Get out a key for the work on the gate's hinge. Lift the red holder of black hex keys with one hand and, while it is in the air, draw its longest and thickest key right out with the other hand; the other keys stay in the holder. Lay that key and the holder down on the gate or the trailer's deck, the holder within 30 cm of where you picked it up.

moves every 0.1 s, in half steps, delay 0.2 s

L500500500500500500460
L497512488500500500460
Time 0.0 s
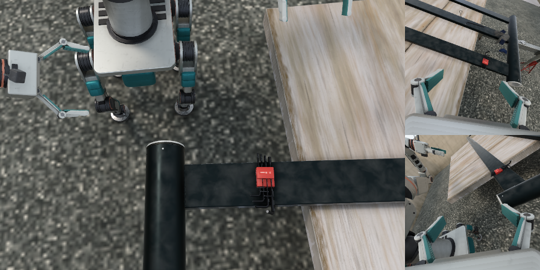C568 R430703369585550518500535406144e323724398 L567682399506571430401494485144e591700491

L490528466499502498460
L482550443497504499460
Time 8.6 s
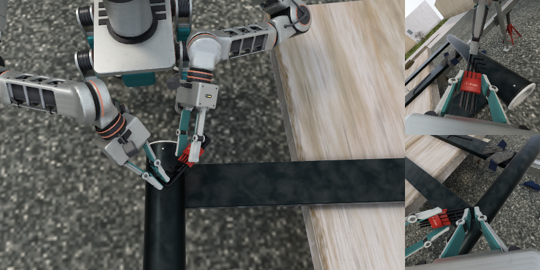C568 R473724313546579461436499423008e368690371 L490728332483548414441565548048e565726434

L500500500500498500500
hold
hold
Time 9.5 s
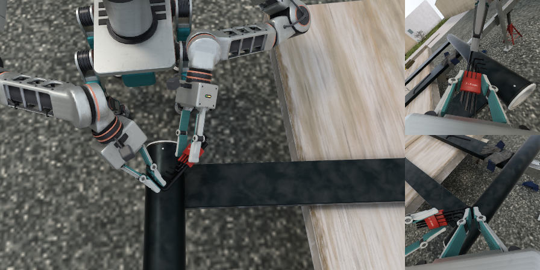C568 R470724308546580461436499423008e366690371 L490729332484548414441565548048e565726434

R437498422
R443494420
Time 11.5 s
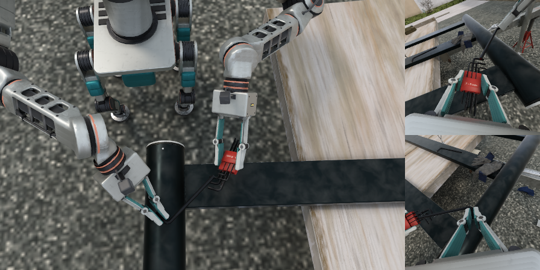C568 R477728294548574453431499428008e378690372 L522735327493555417412536531048e576721447

R574544562495506492500e528500506 L614524488511468531500e522480526
R574544562496506493500e534490504 L614526488511468531500e519482521
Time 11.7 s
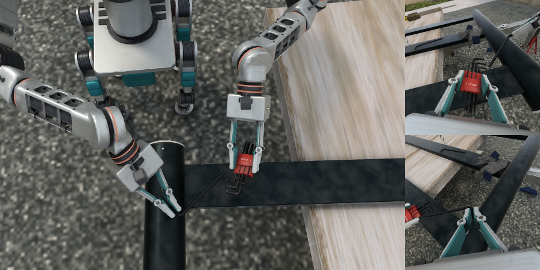C568 R484732299548572450429499430008e379691373 L532737326495557418406526524048e578719449

R572548558496506493500e539488505 L609534488511468531500e514488517
R566556553496506493500e544492509 L600546489509472528500
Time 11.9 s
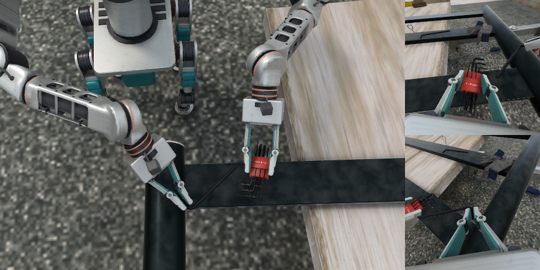C568 R489735303549571449428499431008e381692373 L540739325497559419403518517048e579718450

R551566541e539504513 L573560491507478522500
R536570529498502497500e533520514 L546568494503486512500
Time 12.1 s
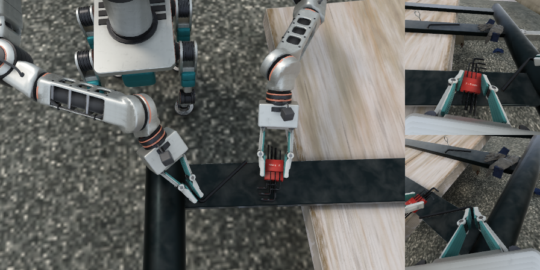C568 R496739308549569446427499432008e384690374 L549742324499562422401508508048e581717452

R518568517 L521564499
R508562509 L507554500
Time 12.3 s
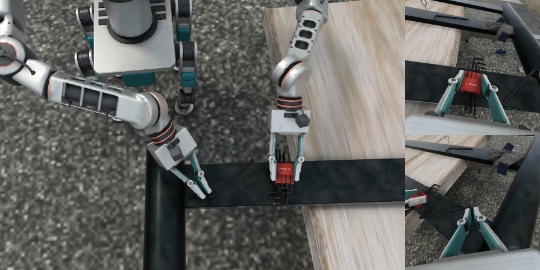C568 R501747312549568445426500433008e390691375 L556749323499564423400501501048e580718453

R502546503 L501528502
R501534502 L498512501
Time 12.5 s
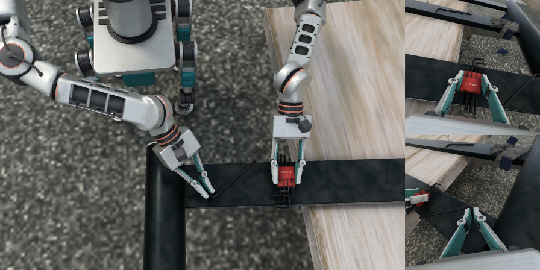C568 R502752313549567445425500433008e391693376 L557754323500564423400500501048e580719454

R498522501
hold
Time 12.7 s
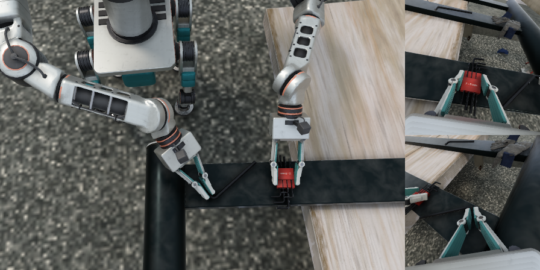C568 R502755313549567445426500433008e392696377 L557756323500564423400501500048e579720454

hold
hold
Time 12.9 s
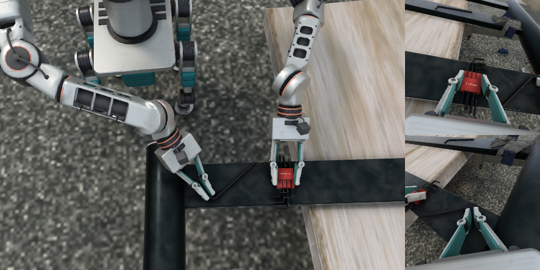C568 R502757313549567445425500433008e392697378 L557756323500564423400501500048e579721454

L500498500501500502500
hold
hold
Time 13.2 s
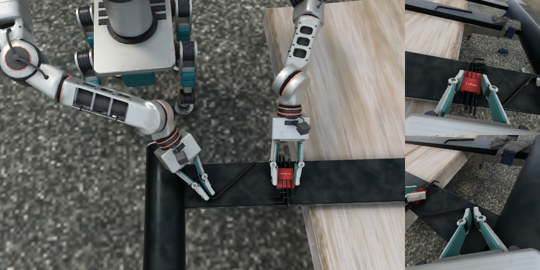C568 R502757313549567445425500433008e392697378 L557756323500564423400501500048e579721454

hold
R500500500500502500517 L500500500500500500518
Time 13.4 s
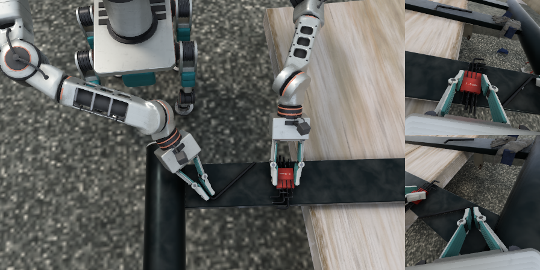C568 R502757313549567445425500433008e392697378 L557756323500564423400500500048e579720454

hold
hold
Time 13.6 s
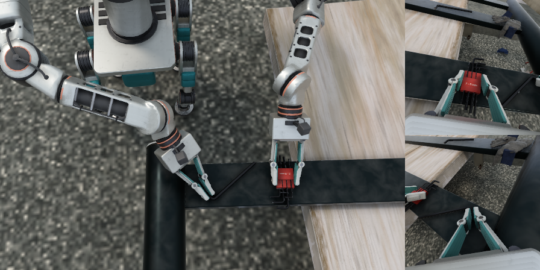C568 R502757313549567445425500433008e392697378 L557756323500564423400500500048e579720454

L500500500
hold
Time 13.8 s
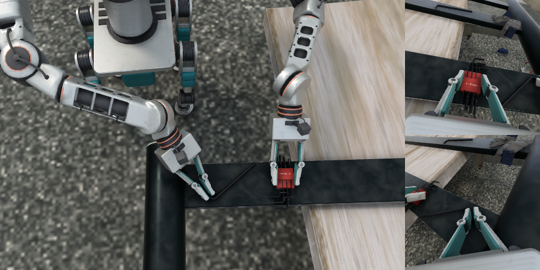C568 R502757313549567444425500434025e392697378 L557756323500564423400500500048e579720454

hold
hold
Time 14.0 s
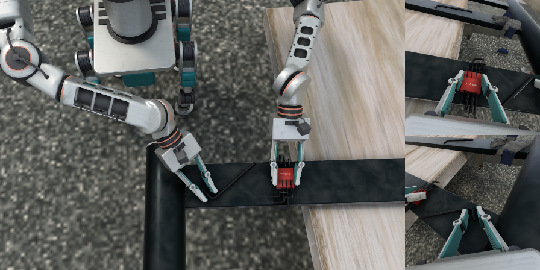C568 R502757313549567444425500434025e392697378 L557756323500564423400500500050e579720454

hold
hold
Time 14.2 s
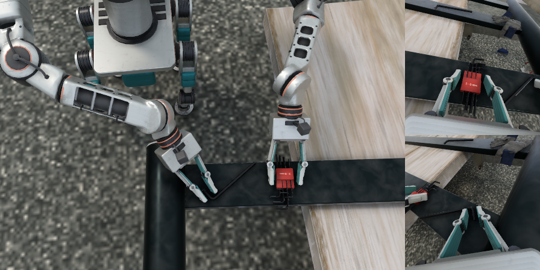C568 R502757313549567444425500434025e392697378 L557756323500564423400500500066e579720454

hold
R495482503500500500530e489478490 L500480507500500500524
R489460509e480456480 L501458516
R483430518e466440474 L500428526
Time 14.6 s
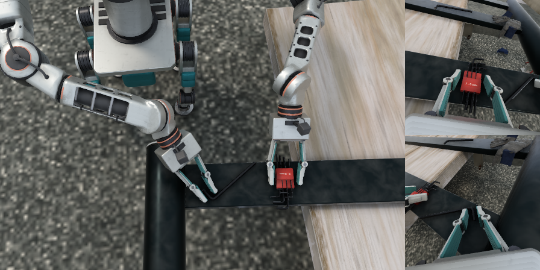C568 R502757313549567445425500434027e392697378 L557756323500564423400500500066e579720454

R479414526e461436473 L500414533
R476412525 L499410534
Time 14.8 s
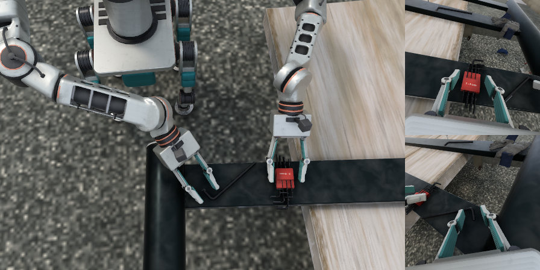C568 R501751315549567444425500434055e389692375 L557750325500564423400500500090e582717456

R478416524 L499416532
R481426522 L499426527
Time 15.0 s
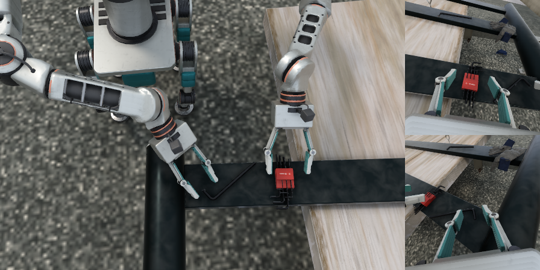C568 R498743317549567444425500434055e385686373 L557742328500564423400500500090e585713457

R485438517 L501438523
R492460513 L500462514
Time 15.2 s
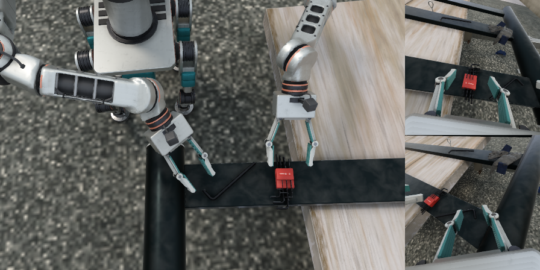C568 R496736319549567444425500434055e382682371 L557735331500564423400500500090e587708459

hold
L500496500
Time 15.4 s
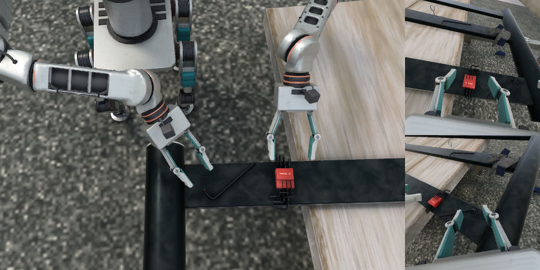C568 R495732320549567444425500434055e380679371 L557731333500564423400500500090e589705459

hold
hold
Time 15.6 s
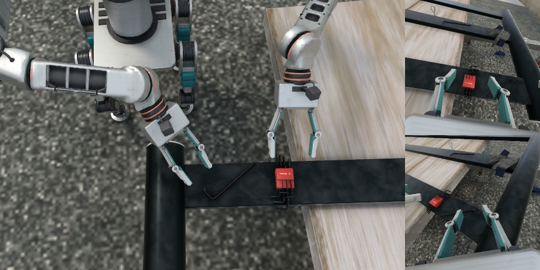C568 R495731321549567444425500434055e380679371 L557730333500564423400500500090e589705459

hold
hold
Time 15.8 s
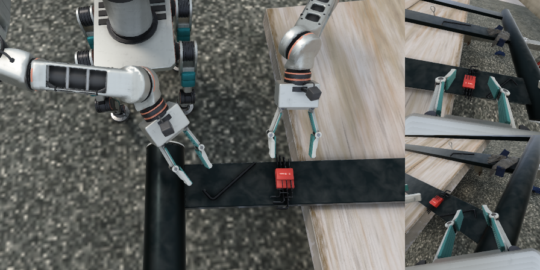C568 R495731321549567444425500434055e380678371 L557730333500564423400500500090e589705459

hold
hold
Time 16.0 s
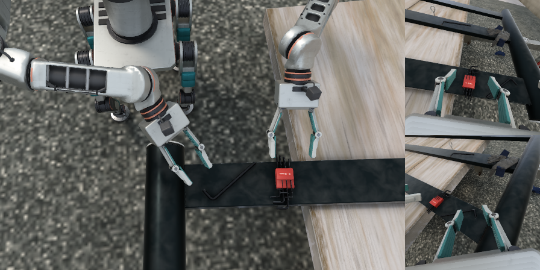C568 R495731321549567444425500434055e380678371 L557730333500564423400500500090e589705459

hold
hold
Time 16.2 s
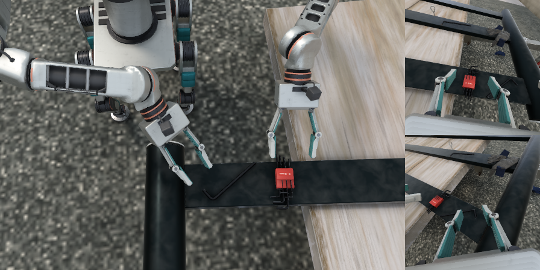C568 R495731321549567444425500434055e380678371 L557730333500564423400500500090e589705459

hold
hold
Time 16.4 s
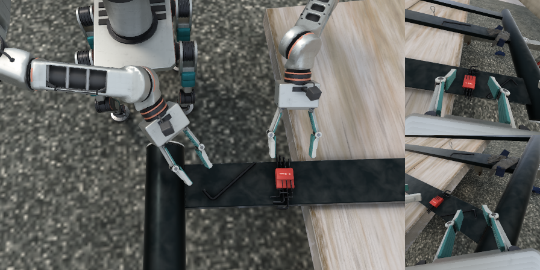C568 R495731321549567444425500434055e380678371 L557730333500564423400500500090e589705459

hold
hold
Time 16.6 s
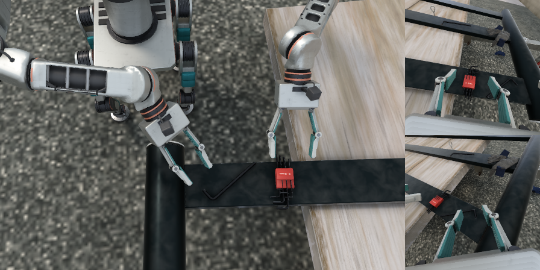C568 R495731321549567444425500434055e380678371 L557730333500564423400500500090e589705459

done
